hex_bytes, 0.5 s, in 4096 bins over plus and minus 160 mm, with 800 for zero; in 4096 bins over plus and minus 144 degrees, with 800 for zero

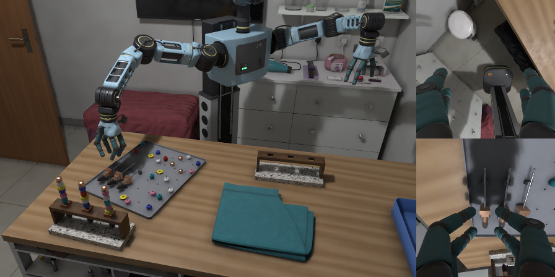R -368 710 1066, -7 99 -12, 88 0 -48, 28, tips 19 -22 131, 19 22 131, -19 22 131, -19 -22 131. L 623 517 1343, 0 100 0, -78 0 -62, 112, tips 19 66 131, 19 -66 131, -19 -66 131, -19 66 131. Base. Camera 1657, 0 52 86, 100 0 0

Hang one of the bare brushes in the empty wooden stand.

84E800A3A800801805C13800800800800800800800800800800800800800800800800800800000800800800800800800800800800800800800800800800
